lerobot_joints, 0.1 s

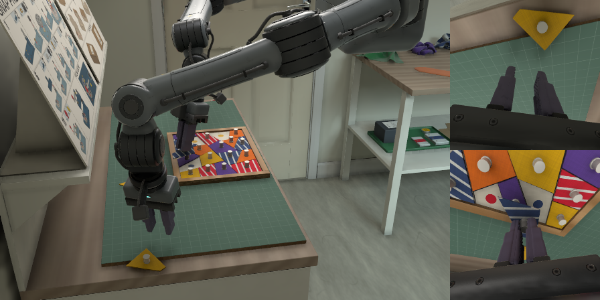R joints 78 9 -95 89 -72 -23 133, 480 48 921, 22 14 -97, -54 84 0, 11. L joints 85 40 -109 53 -72 25 -10, 563 387 911, -11 -23 -97, 91 -41 0, 30. Torso joints 470. Base. Camera 574 1246 1499, -15 -88 -44, -99 17 -1
{"right_j1.pos": 77.8, "right_j2.pos": 9.5, "right_j3.pos": -95.0, "right_j4.pos": 88.7, "right_j5.pos": -71.5, "right_j6.pos": -22.6, "right_j7.pos": 132.7, "right_grip.pos": 11, "left_j1.pos": 85.3, "left_j2.pos": 40.3, "left_j3.pos": -109.2, "left_j4.pos": 53.0, "left_j5.pos": -72.5, "left_j6.pos": 24.9, "left_j7.pos": -10.1, "left_grip.pos": 31, "t1.pos": 470.0, "forward.pos": 0.0, "left.pos": 0.0, "turn_left.pos": 0.0}

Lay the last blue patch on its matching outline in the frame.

{"right_j1.pos": 77.1, "right_j2.pos": 6.8, "right_j3.pos": -95.4, "right_j4.pos": 87.8, "right_j5.pos": -71.8, "right_j6.pos": -23.2, "right_j7.pos": 135.5, "right_grip.pos": 0, "left_j1.pos": 81.8, "left_j2.pos": 38.0, "left_j3.pos": -107.6, "left_j4.pos": 38.9, "left_j5.pos": -70.9, "left_j6.pos": 29.5, "left_j7.pos": -2.4, "left_grip.pos": 31, "t1.pos": 470.8, "forward.pos": 0.0, "left.pos": 0.0, "turn_left.pos": 0.0}
